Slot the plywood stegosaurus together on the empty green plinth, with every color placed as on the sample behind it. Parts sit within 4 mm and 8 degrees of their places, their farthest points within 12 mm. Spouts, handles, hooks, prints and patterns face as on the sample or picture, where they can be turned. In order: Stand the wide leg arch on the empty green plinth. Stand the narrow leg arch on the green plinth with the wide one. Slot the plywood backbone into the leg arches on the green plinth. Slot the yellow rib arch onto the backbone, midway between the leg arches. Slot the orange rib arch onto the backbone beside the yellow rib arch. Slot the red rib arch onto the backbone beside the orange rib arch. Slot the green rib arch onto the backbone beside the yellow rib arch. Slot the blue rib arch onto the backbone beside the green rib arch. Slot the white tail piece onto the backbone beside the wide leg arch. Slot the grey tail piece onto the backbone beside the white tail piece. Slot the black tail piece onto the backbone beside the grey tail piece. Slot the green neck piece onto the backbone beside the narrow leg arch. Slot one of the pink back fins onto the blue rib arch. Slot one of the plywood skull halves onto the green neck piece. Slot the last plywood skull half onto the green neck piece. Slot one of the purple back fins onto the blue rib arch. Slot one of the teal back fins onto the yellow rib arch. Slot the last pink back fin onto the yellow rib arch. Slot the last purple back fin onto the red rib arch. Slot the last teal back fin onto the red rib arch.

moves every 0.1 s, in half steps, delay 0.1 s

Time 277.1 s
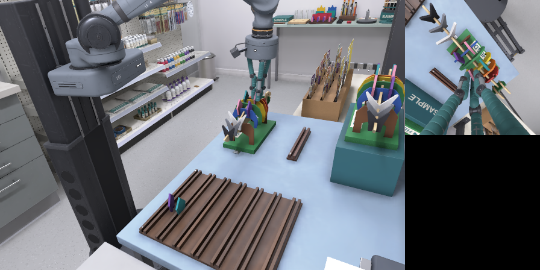C530 R538597475492600504415491551011e493497461

R500508500501500502500
R500506500501500502500
hold
R500504500
hold
hold
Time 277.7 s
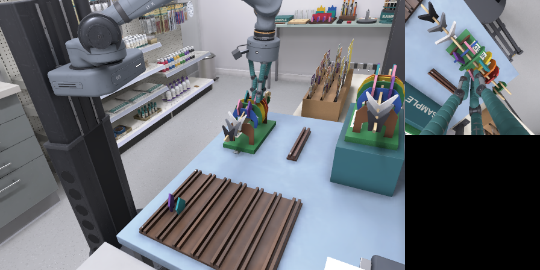C530 R539598475491599504415490551011e494498461

R496500501495500491500
R493496503490500485510
R493496503493500488507e470488505
R497498503e487500501
Re500504500
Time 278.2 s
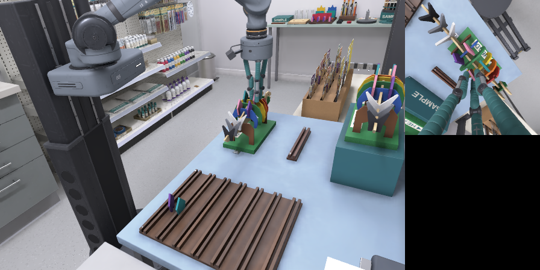C530 R538598476499600500414499552018e488496462

R502498499
R500488500
R500476500
R500458500
R495446493
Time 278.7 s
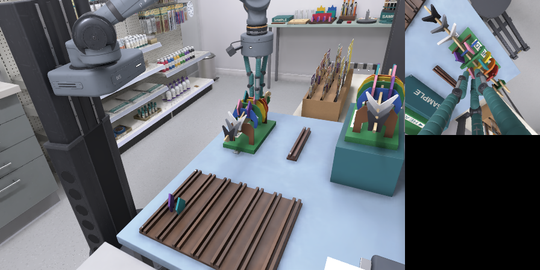C530 R538592476499600500414499552018e487493462

R475450467500496500500
R451466438500492500506
R438492421500492500500
R436512417500492500500
R437524419501490502500
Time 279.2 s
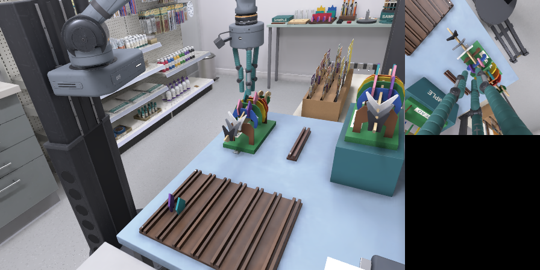C530 R525586459500600500411500546024e475483451

R437528419499490503500
R435530420499490503500e455498455
R435530420500492500500
R436530417500492500500
R436530417500490500500
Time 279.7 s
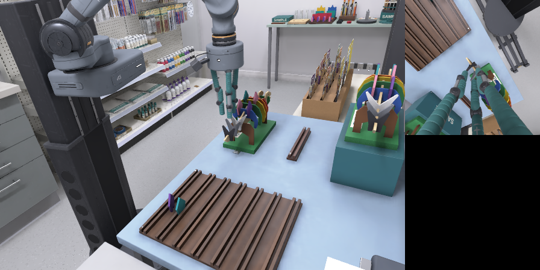C530 R507594437500600500407500538024e463482438

R437530419501490502500
R437530419499492503500
R436530417498492501500
R436530417500492500500
R436530417500490500500e459514449
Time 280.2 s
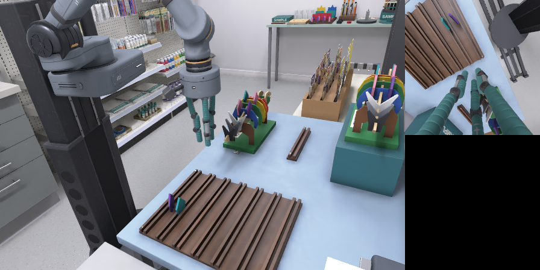C530 R491602417499600500405499530024e455483428

R437530419500490500500
R435530420498492501500
R438530421498492501500
R448524432500492500500
R458518445500494500500
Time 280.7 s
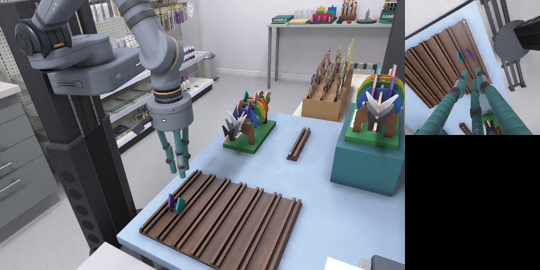C530 R472611394499600501402499521024e444488410

R471514464497496499500
R483508477
R492504490
hold
hold
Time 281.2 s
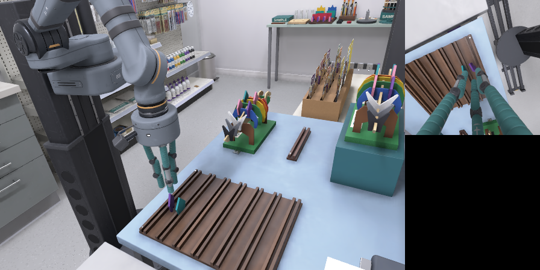C530 R468613388500600500402500519024e442490407

hold
R500508500501500502497
R500516500
R502520499500498500500
R502518499
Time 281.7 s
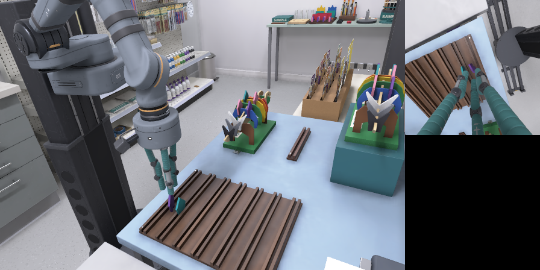C530 R468615388499600501402499519021e443491406

R500520500
R500524500
R500524500
R500524500
R499524498
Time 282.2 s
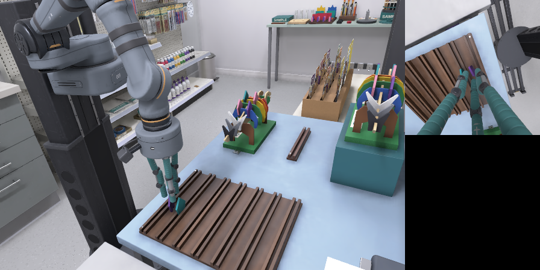C530 R468622388499600501402499518021e445497404

R500524500
R500518500
R500510500
hold
hold
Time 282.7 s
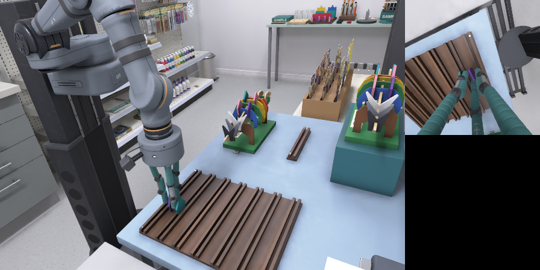C530 R468626388499600501402499518021e447500403

R500500500500500500479
hold
hold
hold
hold
hold
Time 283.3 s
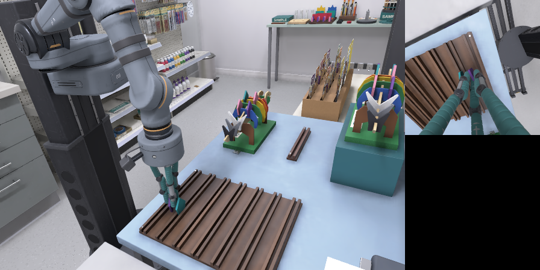C530 R468626388499600501402499518011e447500403

hold
hold
R500490500
R500476500
R498456501
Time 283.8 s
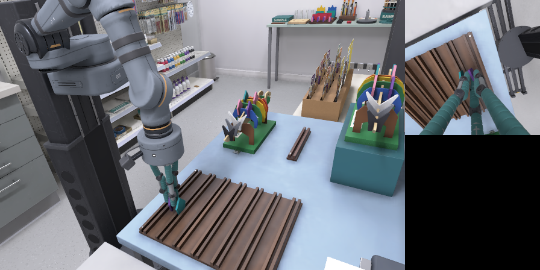C530 R468624388499600500402499518011e446498404

R502440506
R520434531500504500500
R537438559501506502500
R551448577501506502500e518468558
R556460586501508502500
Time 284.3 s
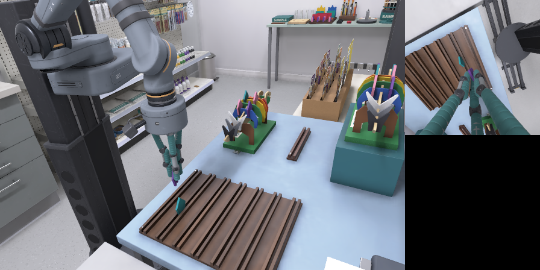C530 R475607399499600500402499522011e445485415

R557464588500508500500
R557464588502508499500
R556464586503508501500
R556464586503508501500
R557464588502508499500
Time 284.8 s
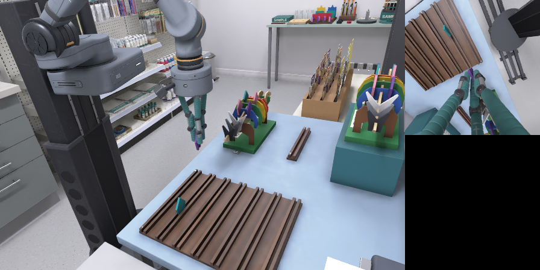C530 R489598420498600500404499529011e452480427

R557464588502508499500
R554464586500508500500e524496546
R556466586500508500500e526500546
R556466586502508499500e530504544
R556468586502508499500e533504541
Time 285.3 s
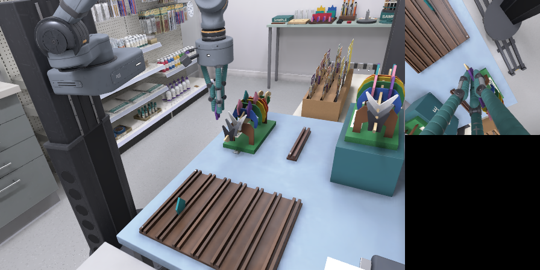C530 R507587446499600500407499538011e461478443

R557468588500508500500
R557468588500508500500
R559472587500508500500
R557476588502508499500
R558482589502508499500
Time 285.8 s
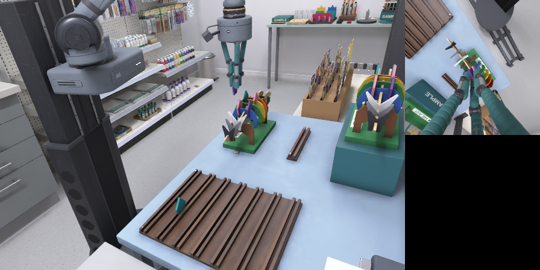C530 R523579470498600500411498545011e473480456

R558490589500508500500
R555518584499508498500
R549546573499508498500
R534560549
R518560525
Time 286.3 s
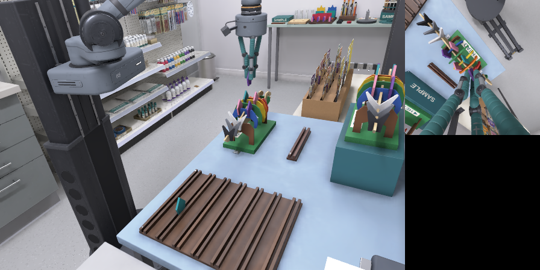C530 R536586491497600499414498551011e488490471

R507546508503500497500
R502530499e500524496
R499516498e499514496
hold
hold
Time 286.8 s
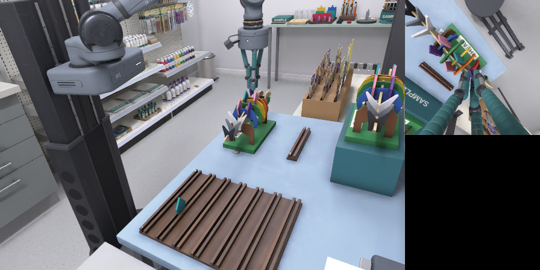C530 R537593492498600500414498551011e489495472

hold
hold
hold
R500506500
R500512500500502500500
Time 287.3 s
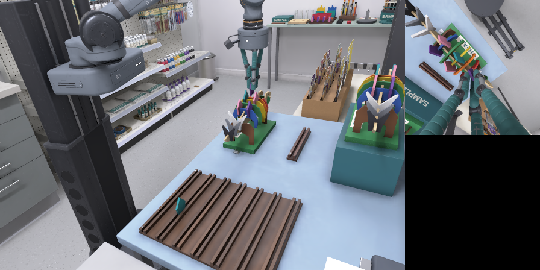C530 R537594492498600500414498551011e489495472

R500514500
R502514499
R499514498
R500512500
R500506500
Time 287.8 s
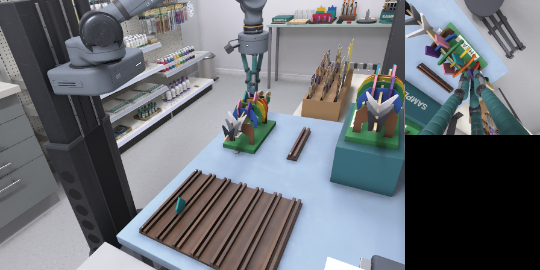C530 R537598492498600500414498552011e490497472

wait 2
R500500500
R500502500
R500504500
R500506500
R500508500
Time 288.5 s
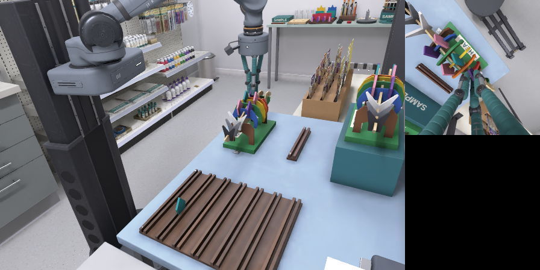C530 R537599492498600500414498552011e490497472

R500508500
hold
hold
hold
R498502501497500497500
R497504503495500493500
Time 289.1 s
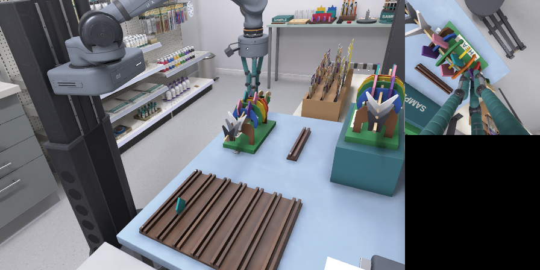C530 R537600492499600500414499552011e490498473

R495504504495500491500
R494504502495500491500
R496506501
R498506501499500498500
R500508500499500498500
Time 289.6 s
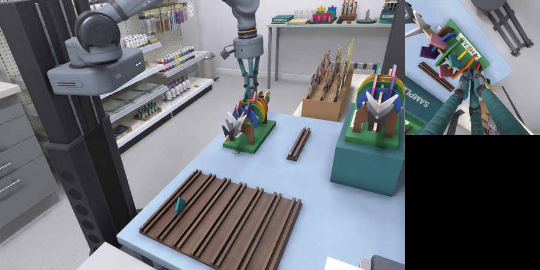C530 R536601493505600496415507552011e486497474

R498508501
R498508501
hold
hold
hold
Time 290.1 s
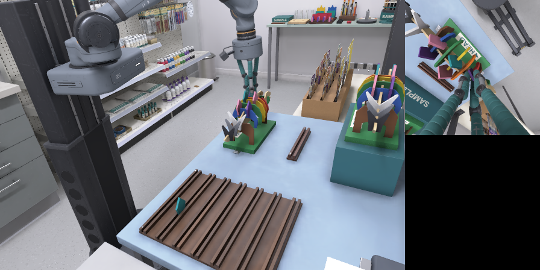C530 R536602493506600495415508552011e486498474

R505502496504500509500
R507498495509500518510
R507500495507500512507
R504500499503500503500
hold
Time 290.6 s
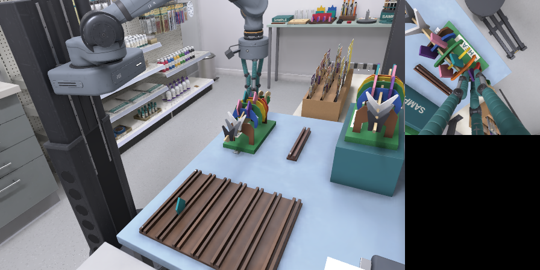C530 R537601492498600500414498552018e491499473

R500498500
R502490499
R502478499
R500460500
R496444495
